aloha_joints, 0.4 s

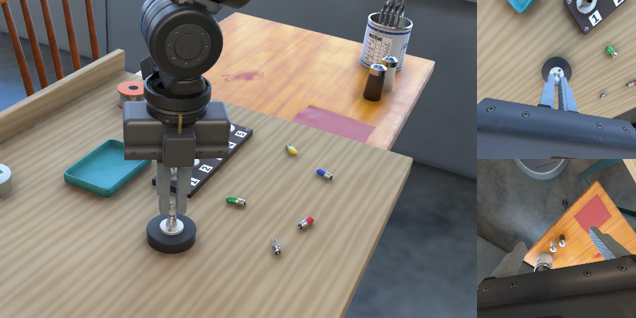R joints 149 -10 -132 96 -27 52 -156, 456 26 247, 0 0 -100, 0 100 0, 110. L joints -2 124 -43 107 -38 21 -96, 272 671 55, 1 0 -100, -34 -94 -1, 8. Torso joints 667. Camera -246 926 486, 71 -46 -54, -50 -86 9
[-0.039, 2.158, -0.749, 1.859, -0.670, 0.366, -1.674, 0.08, 2.596, -0.178, -2.306, 1.677, -0.478, 0.907, -2.718, 1.00, 0.667]

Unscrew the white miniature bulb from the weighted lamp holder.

[0.074, 2.083, -0.723, 1.848, -0.830, 0.327, -0.776, 0.05, 2.596, -0.181, -2.306, 1.673, -0.479, 0.910, -2.718, 1.00, 0.666]
